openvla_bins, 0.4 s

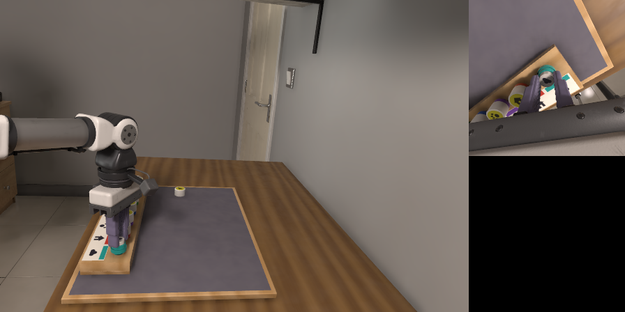R -238 167 727, -7 96 28, -27 25 -93, 21. Base. Camera 459, 9 -96 -28

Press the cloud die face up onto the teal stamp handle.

129 118 125 128 128 128 1 128 128 128
